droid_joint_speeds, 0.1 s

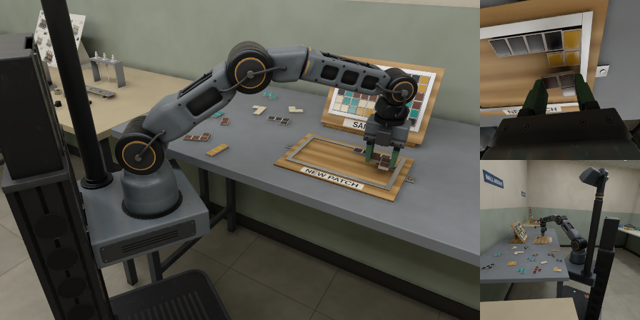R joints 24 48 57 1 75 121, 602 -236 42, 1 1 -100, 57 -82 0, 48. Torso joints 381. Base. Camera -66 -810 500, 37 79 -50, 90 -43 -1

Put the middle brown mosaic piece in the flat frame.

[0.04, 0.14, -0.21, 0.03, 0.09, 0.12, 0.60, 0.000, 0.000, 0.000, 0.00]
